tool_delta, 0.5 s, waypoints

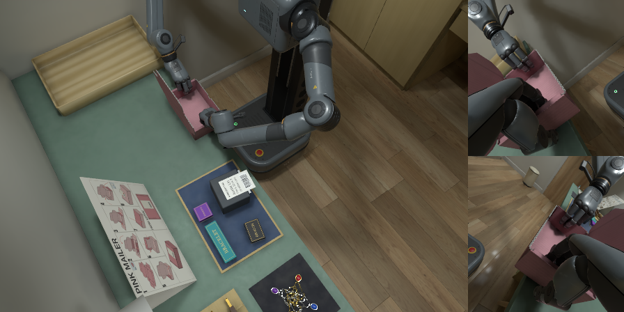R -226 1240 955, -1 100 -3, 54 -1 -84, 27, tips 16 26 123, 26 69 125, 6 69 125, -13 41 68. L -97 1239 753, -3 100 -1, 55 1 -84, 26, tips 17 -26 123, 26 -69 125, 6 -69 125, -13 -40 68. Base. Camera 2063, -1 90 45, 100 1 0

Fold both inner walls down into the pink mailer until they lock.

R499491503502504501487t500500500i500493498m500492497r500501503 L498511503498504501489t500499500i499509497m500507497r500498505 B500500500
